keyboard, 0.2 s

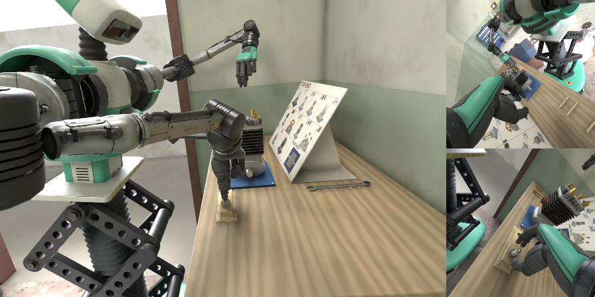R -22 282 557, 0 100 0, 1 0 100, 36, tips 15 21 124, 24 72 126, 7 72 125, -10 40 66, -21 39 59. L 77 65 1024, 0 100 0, 34 0 94, 20, tips 15 -30 124, 24 -65 126, 7 -64 125, -10 -40 66, -21 -39 59. Base. Camera 347, -3 30 95, 100 9 0

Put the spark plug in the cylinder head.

R> a1 f12
